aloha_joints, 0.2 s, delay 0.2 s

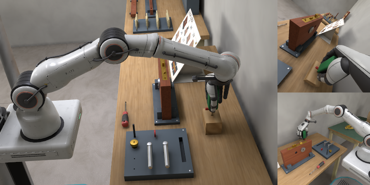R joints -3 59 54 14 81 -123, 762 162 133, 1 -5 -100, 3 100 -5, 38, tips 22 36 178, 30 96 179, 6 96 179, -17 91 173, -39 94 155. Torso joints 567. Base. Camera 503 -978 1021, -4 82 -57, 100 0 -8
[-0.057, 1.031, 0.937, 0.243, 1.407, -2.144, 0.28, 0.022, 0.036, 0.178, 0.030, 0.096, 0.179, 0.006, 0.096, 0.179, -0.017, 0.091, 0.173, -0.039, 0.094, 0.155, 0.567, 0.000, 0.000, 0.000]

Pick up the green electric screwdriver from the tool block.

[-0.056, 1.020, 0.940, 0.234, 1.415, -2.140, 0.15, 0.026, 0.081, 0.160, 0.029, 0.070, 0.170, 0.006, 0.083, 0.173, -0.017, 0.091, 0.173, -0.039, 0.093, 0.155, 0.567, 0.000, 0.000, 0.000]
